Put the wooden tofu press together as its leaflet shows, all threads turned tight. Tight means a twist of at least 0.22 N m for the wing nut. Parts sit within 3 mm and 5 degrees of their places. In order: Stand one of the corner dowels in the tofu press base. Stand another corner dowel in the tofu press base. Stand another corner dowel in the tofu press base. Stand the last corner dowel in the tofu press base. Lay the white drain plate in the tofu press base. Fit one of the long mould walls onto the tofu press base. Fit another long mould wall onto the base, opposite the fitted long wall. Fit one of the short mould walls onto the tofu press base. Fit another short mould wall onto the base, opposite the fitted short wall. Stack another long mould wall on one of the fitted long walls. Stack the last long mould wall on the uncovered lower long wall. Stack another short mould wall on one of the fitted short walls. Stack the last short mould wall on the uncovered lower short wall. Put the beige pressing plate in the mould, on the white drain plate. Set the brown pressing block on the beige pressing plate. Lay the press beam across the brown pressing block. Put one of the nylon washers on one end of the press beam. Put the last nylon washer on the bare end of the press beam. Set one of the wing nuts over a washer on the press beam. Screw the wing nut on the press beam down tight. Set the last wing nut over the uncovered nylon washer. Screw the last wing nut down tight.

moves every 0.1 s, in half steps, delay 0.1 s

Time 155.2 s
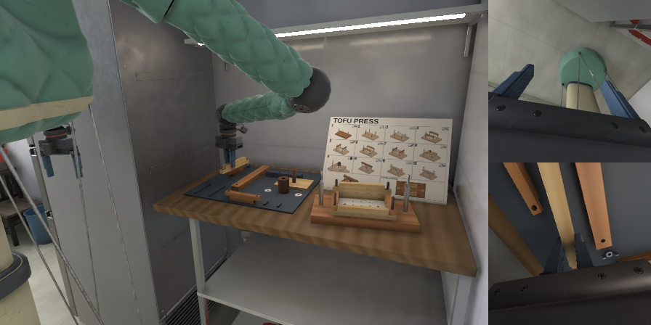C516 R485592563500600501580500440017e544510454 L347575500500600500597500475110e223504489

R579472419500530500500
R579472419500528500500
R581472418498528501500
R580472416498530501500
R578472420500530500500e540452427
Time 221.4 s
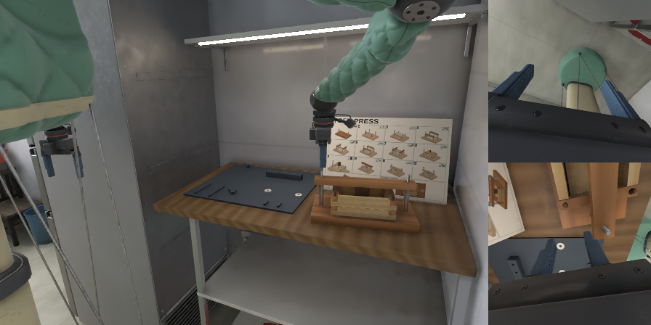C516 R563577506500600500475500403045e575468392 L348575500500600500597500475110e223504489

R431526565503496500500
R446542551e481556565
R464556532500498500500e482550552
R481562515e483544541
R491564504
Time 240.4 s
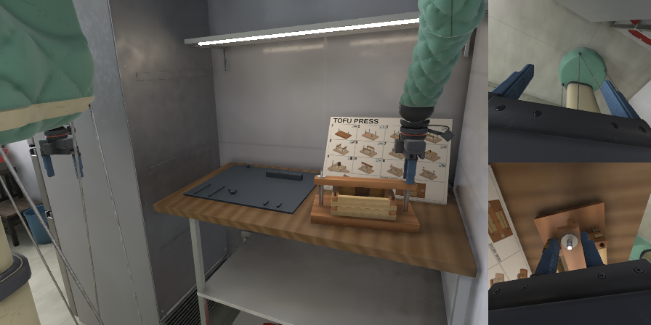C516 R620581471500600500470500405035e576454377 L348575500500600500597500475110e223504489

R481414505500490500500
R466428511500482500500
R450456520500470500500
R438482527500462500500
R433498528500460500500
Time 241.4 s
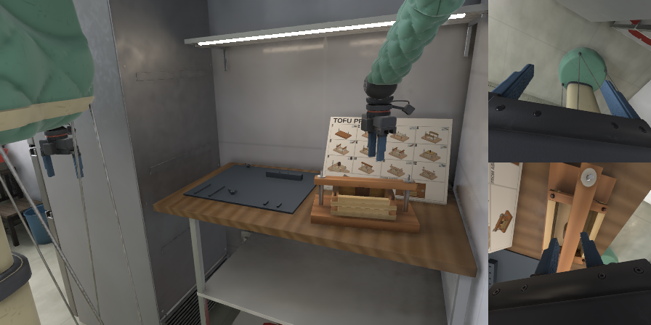C516 R598566482501600500519500402035e576447374 L348575500500600500597500475110e223504489

R435506527500460500500e502526526
R437506526500460500500
R436506529500462500500
R434508525500462500500
R433506528500460500500
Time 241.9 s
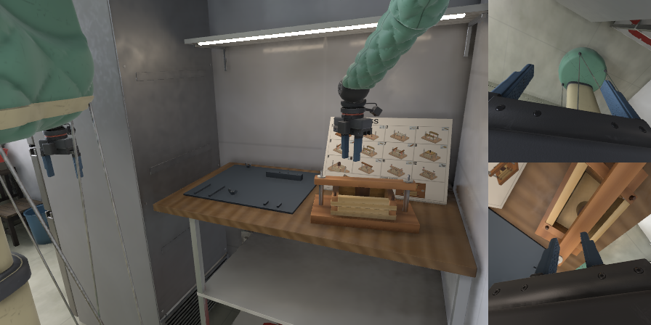C516 R579569490501600500556500417035e576454379 L348575500500600500597500475110e223504489

R437506526500462500500
R434508525500462500500
R435506527500460500500
R433506528500460500500
R435506527500462500500
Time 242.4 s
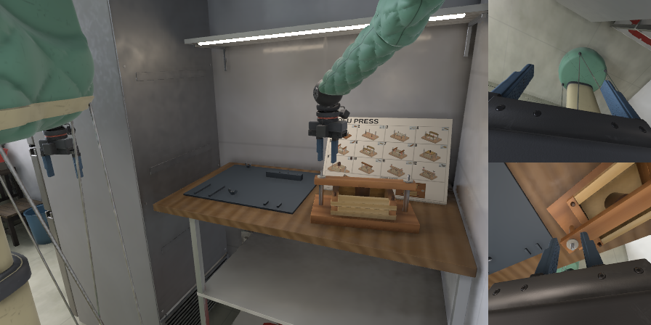C516 R564571497501600500579500439035e576460384 L348575500500600500597500475110e223504489

R435506527500462500500
R435506527500462500500e498530540
R435506527500462500500e496534544
R435504530500460500500
R435508527500460500500
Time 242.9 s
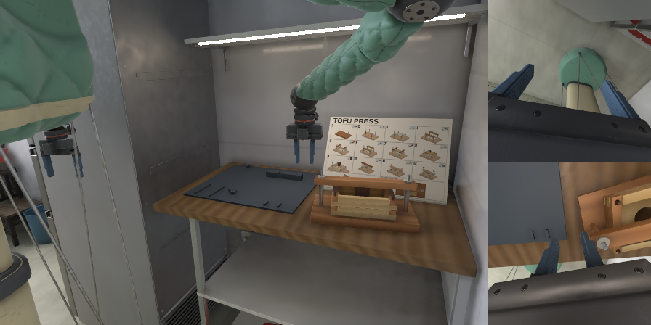C516 R548574505501600500596500470035e575467392 L348575500500600500597500475110e223504489

R437506526500462500500
R437506526500462500500
R437506526500462500500
R432506527500460500500
R433506528500460500500
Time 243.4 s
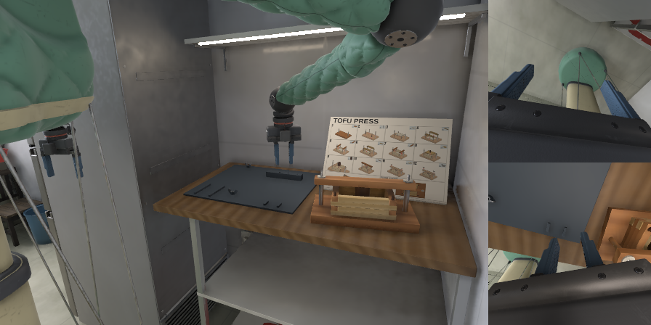C516 R531576512500600500600500506035e573476401 L348575500500600500597500475110e223504489

R438506527500462500500
R435506527500462500500e486530554
R435506527500462500500
R435506527500462500500
R435508524500462500500
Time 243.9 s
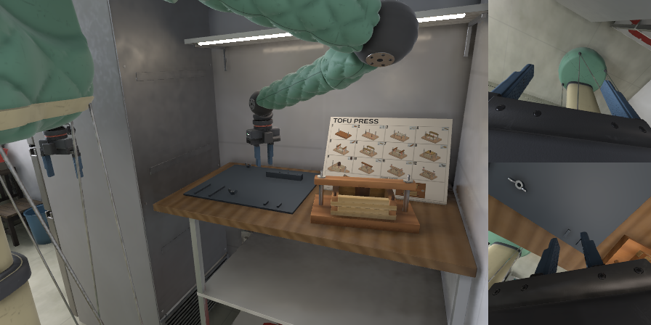C516 R515579520500600500591500541035e570484413 L348575500500600500597500475110e223504490

R435508527502460499500
R438506527502460499500
R437506526500462500500
R435510527500462500500
R438520527500464500500
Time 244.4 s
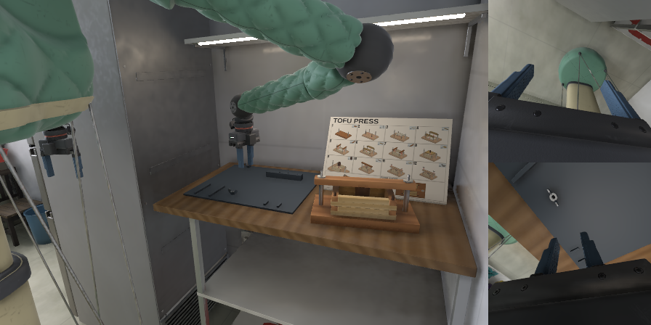C516 R498582527500600500571500571035e565492425 L347575500500600500597500475110e223504489

R441534525500464500500
R453548518500472500500
R474558509500484500500e474530532
R488564501e479528521
R499562498e481526515
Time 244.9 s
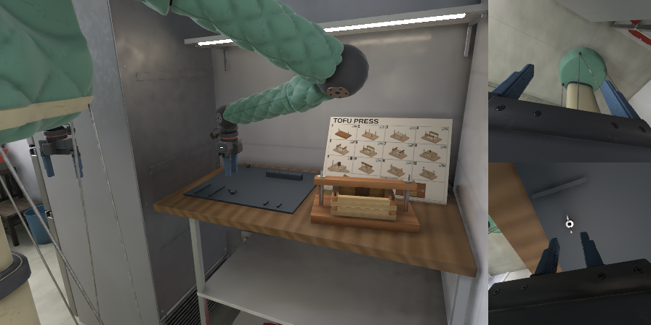C516 R485593533500600500549500587035e557500437 L347575500500600500597500475110e223504489

R499546498
R500520497
hold
hold
R499498498
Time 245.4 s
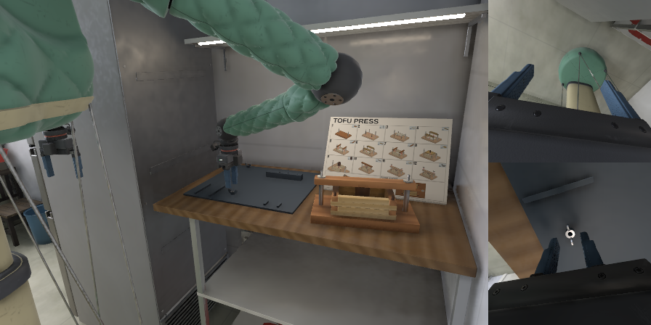C516 R485602533500600500549500587035e555504438 L347575500500600500597500475110e223504489

hold
hold
R502498496
R502500496
hold
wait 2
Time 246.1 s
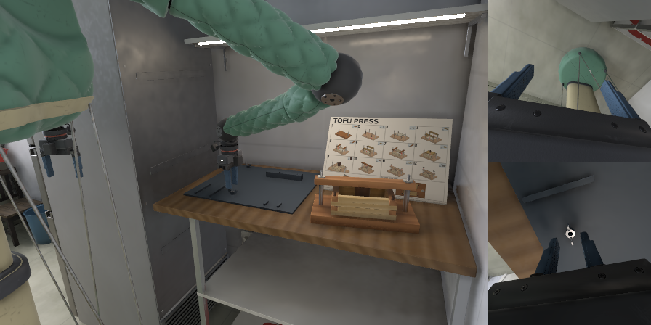C516 R485603533500600500549500587035e555504437 L347575500500600500597500475110e223504489

R500512500501500502495
R500528500
R499536498
R500532500502502499500
R500520497
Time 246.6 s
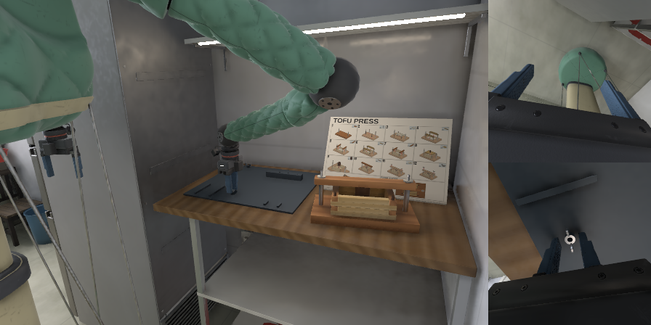C516 R485609533499600500549500587030e554506438 L347575500500600500597500475110e223504489

R500504497
hold
hold
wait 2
R502498499500500500470
hold
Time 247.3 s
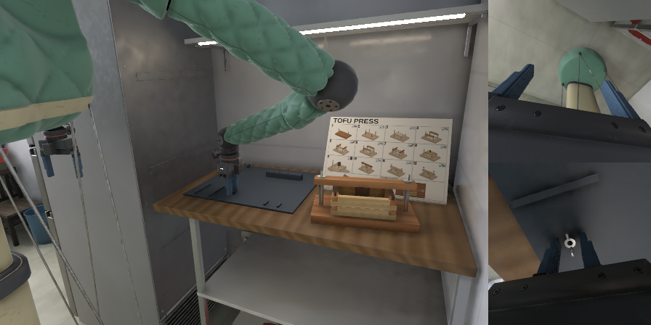C516 R485611533500600501550499587030e553507438 L347575500500600500597500475110e223504489

hold
hold
R505484494
R519460488
R544446479
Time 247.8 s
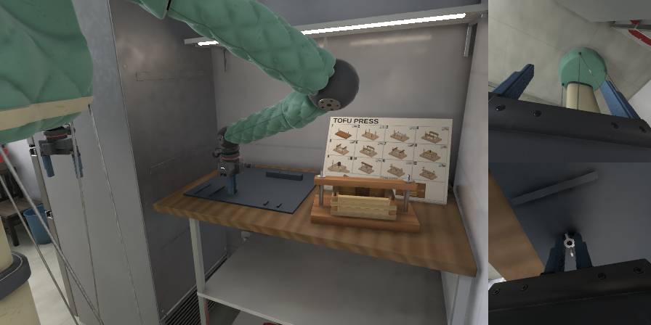C516 R486609533500600501550499587016e553507437 L347575500500600500597500475110e223504489

R572450465
R590456456
R598456453
R596456454e537440444
R596458454500502500500e534440446
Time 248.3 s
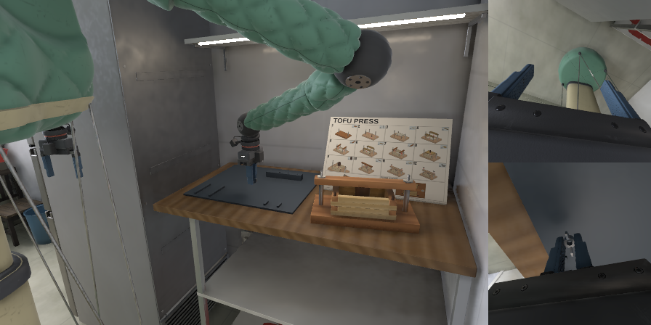C516 R507596523500600501550499587016e564494423 L347575500500600500597500475110e223504489

R594458456
R596456454
R598454453
R593456454
R598454453499502498500
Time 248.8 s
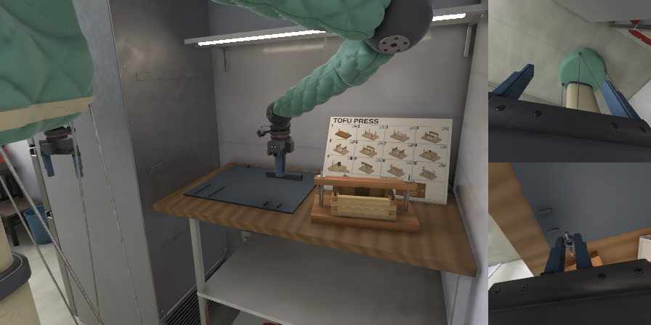C516 R533586511500600501550499586016e572478406 L347575500500600500597500475110e223504489

R596454454
R593456454
R594456456500502500500
R596454454
R593456454
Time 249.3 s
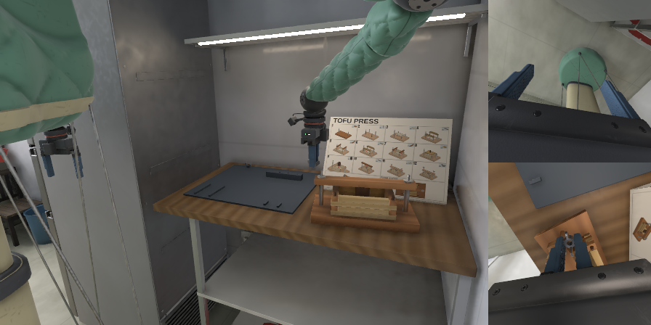C516 R559575500500600501552499586016e576462389 L348575500500600500597500475110e223504490

R596456451
R595456453
R596454454
R596454454500502500500
R592456455
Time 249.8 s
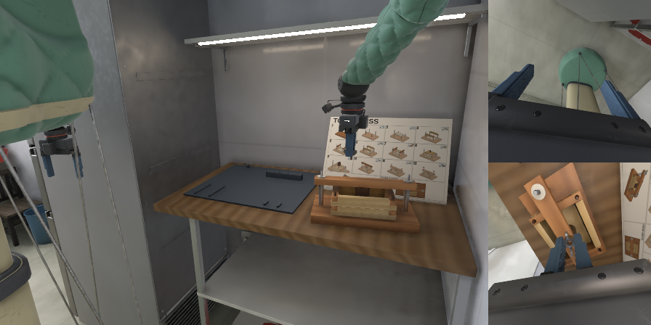C516 R585564488500600501552500585016e576449377 L348575500500600500597500475110e223504489

R594454456
R596454454
R595456453
R589470455499502498500
R575494463
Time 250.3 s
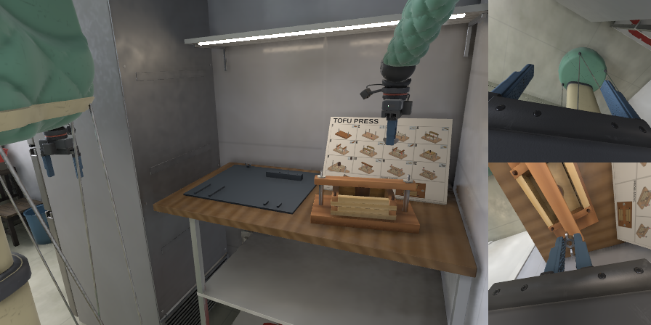C516 R610553476500600501553500585016e575440369 L348575500500600500597500475110e223504489

R553522474
R531540484
R511546494
R500544497
R498542497
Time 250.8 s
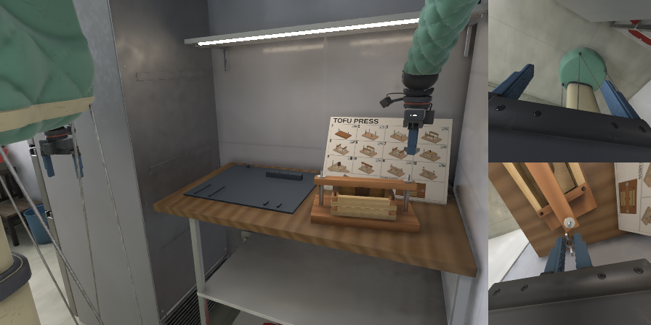C516 R621562471500600500553500585016e575443371 L348575500500600500597500475110e223504489

R496542498
R496542498
R497542500
R497530500
R497514500
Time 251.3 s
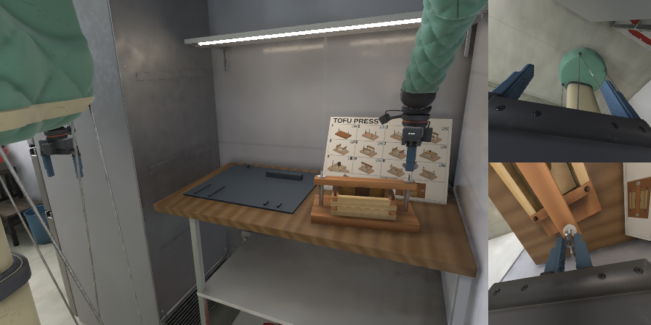C516 R620574471500600500553500585016e576448375 L348575500500600500597500475110e223504489

hold
hold
hold
hold
hold
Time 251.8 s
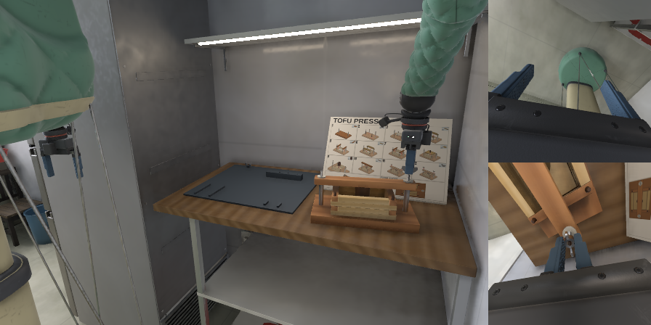C516 R620575471500600500553500585016e576450375 L347575500500600500597500475110e222504489

R496494498
hold
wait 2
R497496500501500502500
R497498500
R499500498
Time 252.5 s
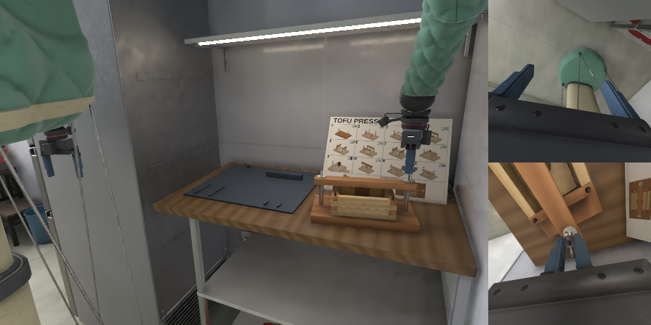C516 R620575471500600500553500585016e576449375 L348575500500600500597500475110e223504489

R499502498
R498504497
R496506498
R497508500
R497510500
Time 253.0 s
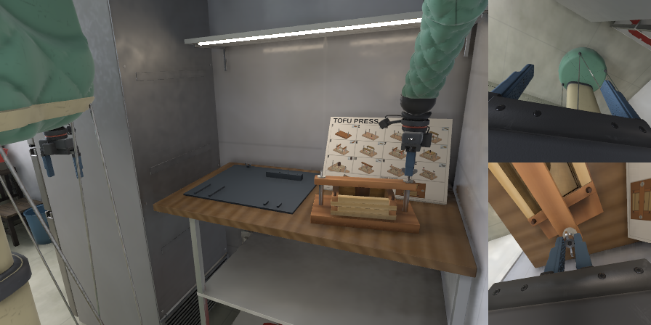C516 R620577471499600501553500585016e576450376 L348575500500600500597500475110e223504489

R499508498
R499508498502508499500e502508516
R497502500502546499500
R497498500500578500500
R497498500500564500500
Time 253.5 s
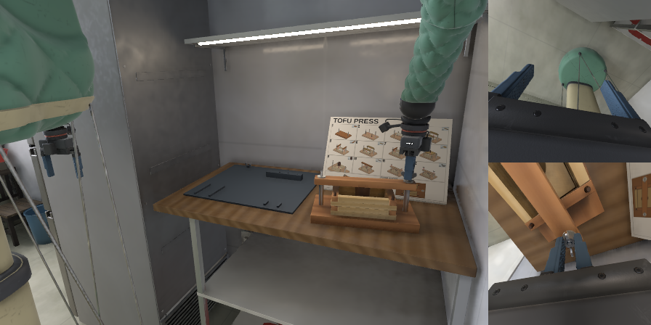C516 R620580471500600501570500571016e576451377 L348575500500600500597500475110e223504489

hold
hold
hold
R497498500500500500534
hold
hold
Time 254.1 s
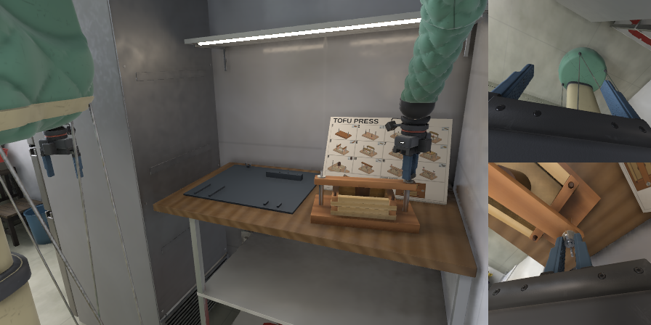C516 R620580471500600501583500556017e576451377 L348575500500600500597500475110e223504489

hold
R498496497
hold
R497492482
R498486458499500498500
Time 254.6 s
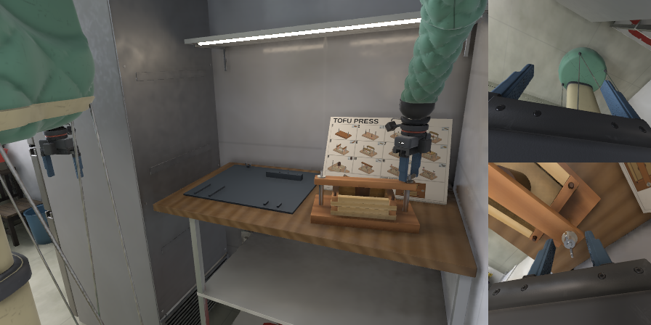C516 R620580471500600501583500556050e576451377 L348575500500600500597500475110e223504489

R493484445
R477488450
R463494468
R451496489
R450498513
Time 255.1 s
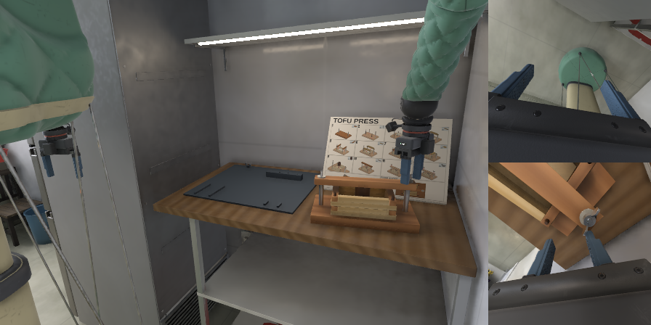C516 R615578461500600501583499556050e575444370 L347575499500600500597500475110e222504489

R454496532
R471496545
R492496552
R512498546
R531496531
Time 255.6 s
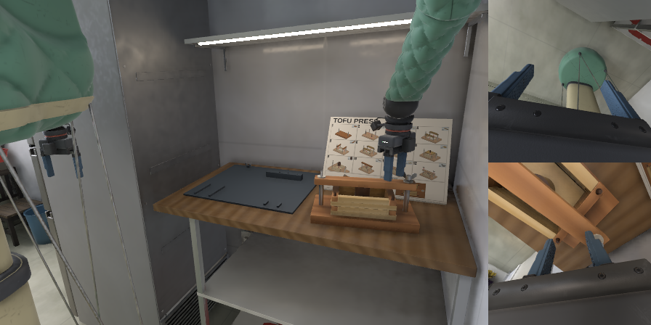C516 R609578471500600500583500556049e576447373 L347575500500600500597500475110e223504489

R543496510
R547496486
R540496464
R525496451
R506496445
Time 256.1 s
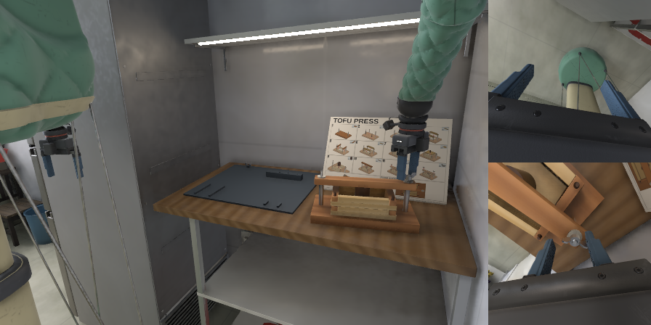C516 R619579469500600500583500556050e576450376 L348575500500600500597500475110e223504489

R482496453
R463496468
R452496486
R447496510
R454496532
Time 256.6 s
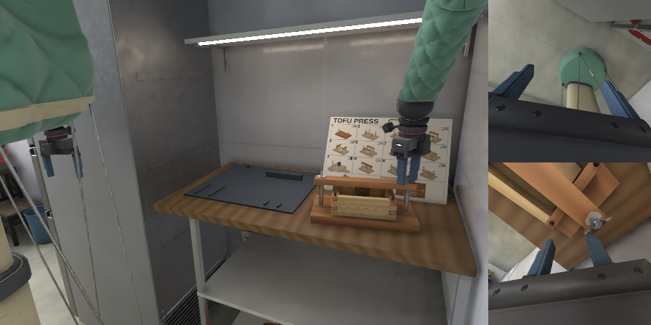C516 R612578462501600500583499556050e575443370 L347575500500600500597500475110e223504489

R471496547
R489498554
R514498545
R530496530
R542496508
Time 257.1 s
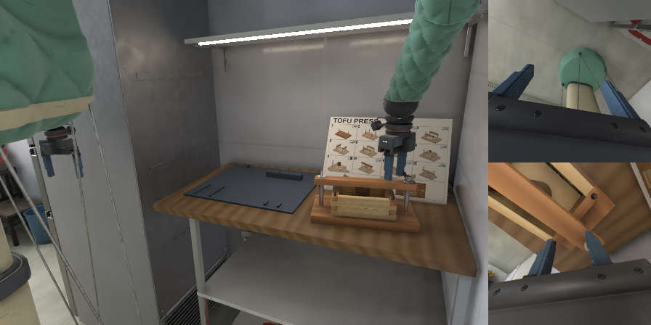C516 R611579472500600500583500556049e576449375 L348575500500600500597500475110e223504490

R547496486
R539496465
R525496451
R506496445
R482496451
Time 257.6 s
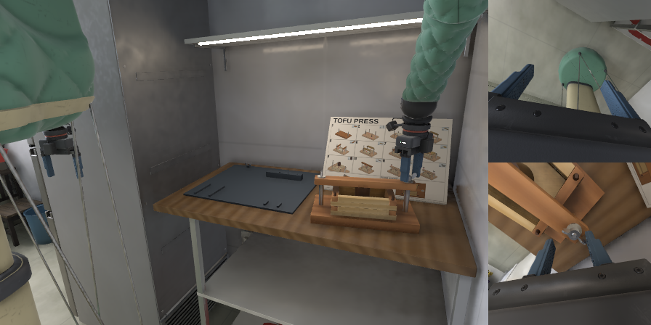C516 R620579466500600500583500556050e576449375 L348575500500600500597500475110e223504489

R462496466
R452496486
R449496512
R454496532
R472496546
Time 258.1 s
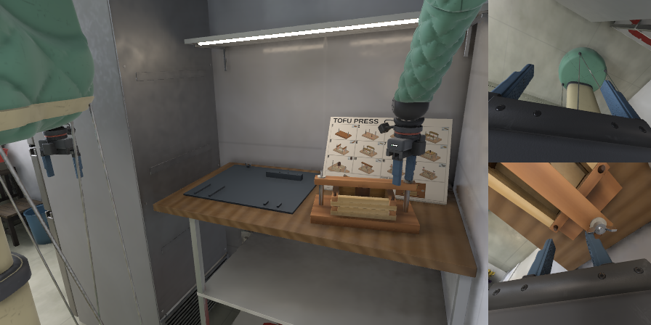C516 R611579463501600500583499556050e575444370 L347575500500600500597500475110e222504489

R489498554
R511498544
R530496530
R543496510
R549496485
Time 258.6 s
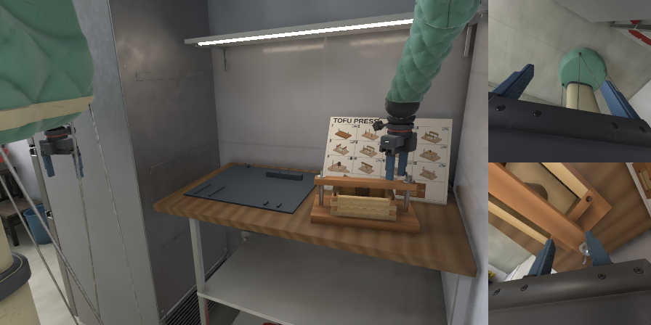C516 R613579473500600500583500556050e576450376 L348575500500600500597500475110e223504490

R540496464
R525494451
R504496446
R481496449
R463496468
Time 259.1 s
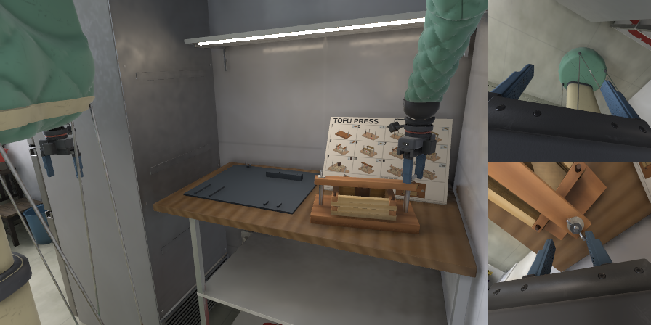C516 R618579463500600501583499556050e575446372 L348575500500600500597500475110e222504489

R452496489
R447498513
R454496532
R471496547
R490496553
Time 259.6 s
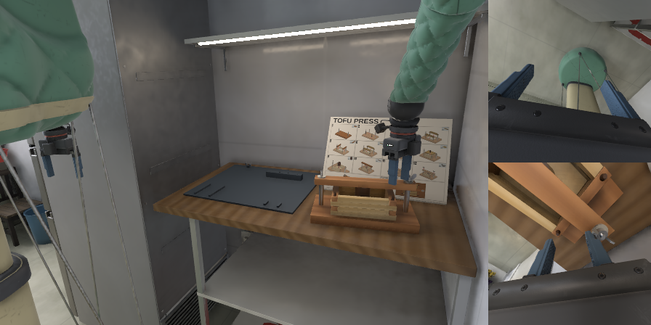C516 R608579467500600500583499556050e575446372 L347575500500600500597500475110e223504489

R513498543
R533496530
R543496510
R547496486
R539496478
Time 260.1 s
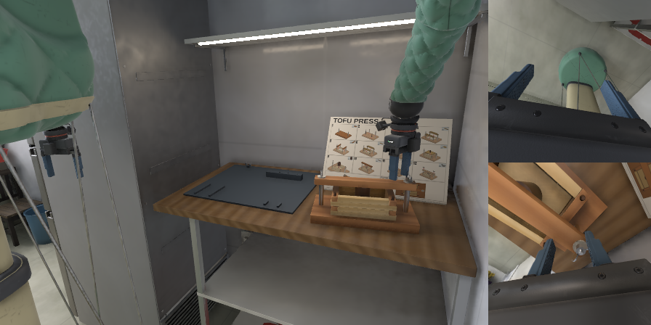C516 R615579473500600500583500556049e576451376 L348575500500600500597500475110e223504489

R524496489e501506512
R510496500e502508516
hold
R499496498
hold
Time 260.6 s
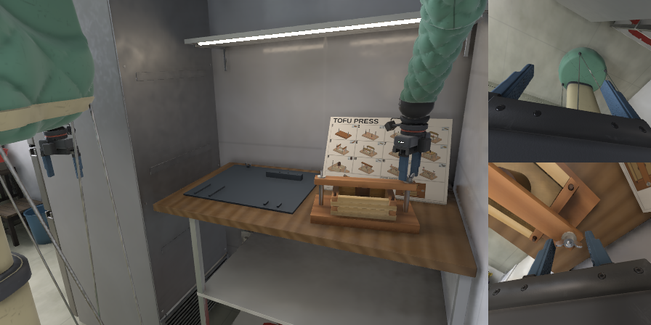C516 R620579471500600500583500556050e576451377 L348575500500600500597500475110e223504489

hold
R497498500500460500500
R497498500500420500500
R497500500500406500500
R499498498500406500500
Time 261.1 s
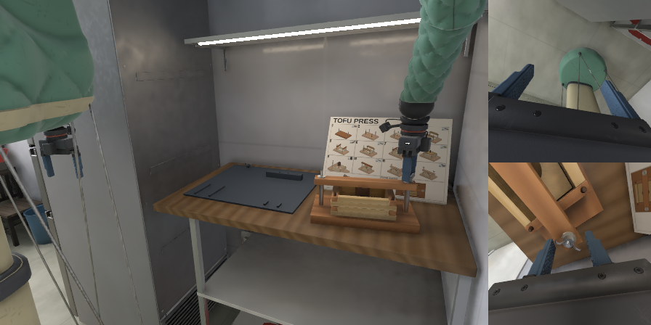C516 R620580471500600500557500582050e576451377 L348575500500600500597500475110e223504489

R498500497500402500500
R498498497502408499500
R496498498502440499500
hold
hold
